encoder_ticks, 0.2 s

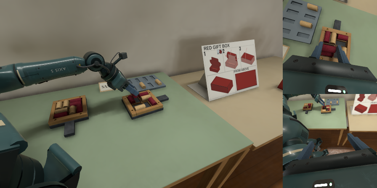R joints 31 89 34 116 -36 95 -16, 249 -283 1215, 35 70 -62, 92 -37 10, 110. L joints 108 86 -108 109 -81 48 -11, 495 362 930, 58 -35 -73, -52 -85 0, 45. Torso joints 300. Base. Head 34 34. Camera 102 50 1246, 68 47 -56, 57 -82 0
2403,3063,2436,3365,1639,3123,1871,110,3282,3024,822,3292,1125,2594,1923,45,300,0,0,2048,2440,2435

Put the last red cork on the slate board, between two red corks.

2403,3063,2436,3365,1639,3123,1871,110,3279,3020,820,3290,1123,2587,1928,39,300,0,0,2048,2440,2435
